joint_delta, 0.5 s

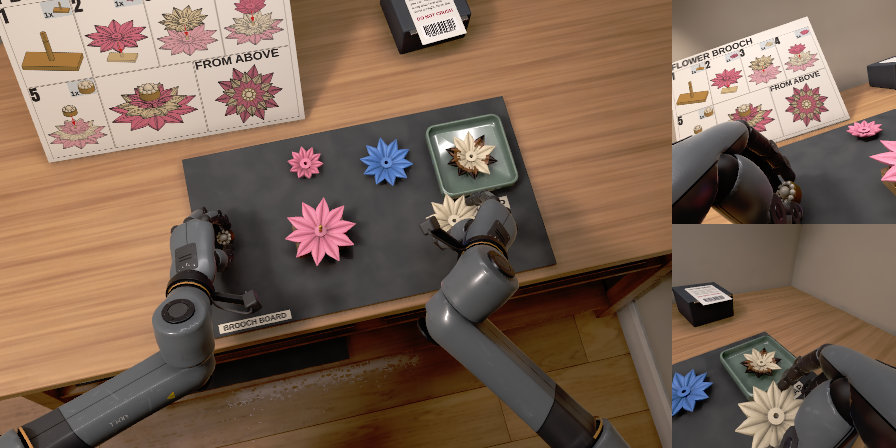R joints 0 41 -26 125 0 -82 104, 526 -252 93, 33 29 -90, 59 -81 -5, 39, tips 16 9 123, 27 85 125, 6 44 68, -13 41 60. L joints 23 51 -63 111 -17 -53 110, 558 98 44, 35 -30 -89, -93 -23 -29, 19, tips 16 -28 123, 25 -64 125, 6 -63 124, -13 -41 61. Torso joints 688. Camera 128 -9 1280, 33 -5 -94, -12 -99 1

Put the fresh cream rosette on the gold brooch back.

R603393354462412403551485t501505500i500495500m500500500r500500500 L500501500501501500500485t500496499i500502499m500501500r500500500
